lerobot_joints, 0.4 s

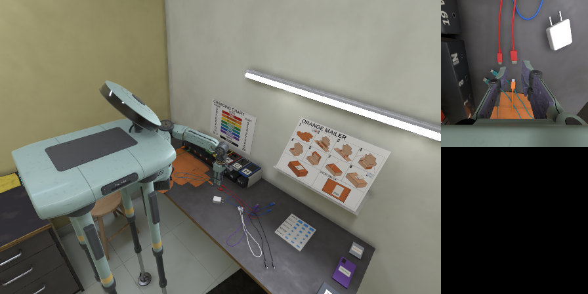R joints -55 104 91 123 -102 -82 -164, 625 -50 835, 0 0 -100, -99 -13 0, 28. Torso joints 619. Base. Camera -204 -777 1808, 63 56 -55, 70 -71 8
{"j1.pos": -55.1, "j2.pos": 104.4, "j3.pos": 90.8, "j4.pos": 123.1, "j5.pos": -101.7, "j6.pos": -81.5, "j7.pos": -164.3, "grip.pos": 23, "t1.pos": 618.8, "forward.pos": 0.0, "left.pos": 0.0, "turn_left.pos": 0.0}

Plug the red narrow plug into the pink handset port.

{"j1.pos": -54.4, "j2.pos": 104.0, "j3.pos": 91.3, "j4.pos": 122.2, "j5.pos": -101.4, "j6.pos": -81.5, "j7.pos": -163.9, "grip.pos": 20, "t1.pos": 618.8, "forward.pos": 0.0, "left.pos": 0.0, "turn_left.pos": 0.0}
